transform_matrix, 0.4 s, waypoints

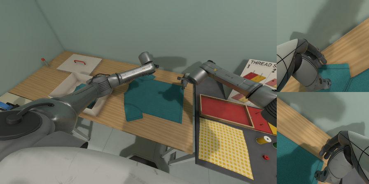R 745 -139 47, 3 0 -100, 100 0 3, 40, tips 14 23 134, 25 79 135, 6 79 135, -11 79 131. L 815 145 50, 3 0 -100, -100 0 -3, 39, tips 14 -23 134, 25 -78 135, 6 -79 135, -11 -79 131. Base. Head 18 52. Camera 129 23 656, 58 19 -79, 31 -95 0
right matrix: -0.002 1.000 0.029 0.745 1.000 0.002 0.004 -0.139 0.004 0.029 -1.000 0.047; gripper: 0.040; thumb: 0.014 0.023 0.134; index: 0.025 0.079 0.135; middle: 0.006 0.079 0.135; ring: -0.011 0.079 0.131
left matrix: -0.003 -1.000 0.027 0.815 -1.000 0.003 0.002 0.145 -0.002 -0.027 -1.000 0.050; gripper: 0.039; thumb: 0.014 -0.023 0.134; index: 0.025 -0.078 0.135; middle: 0.006 -0.079 0.135; ring: -0.011 -0.079 0.131
base: 0.000 0.000 0.000
head: 0.313 0.906

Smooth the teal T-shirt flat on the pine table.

right matrix: -0.002 0.999 0.032 0.748 1.000 0.002 0.003 -0.140 0.003 0.032 -0.999 0.037; ring: -0.011 0.080 0.131
left matrix: -0.001 -0.999 0.032 0.823 -1.000 0.001 0.000 0.142 0.000 -0.032 -0.999 0.038
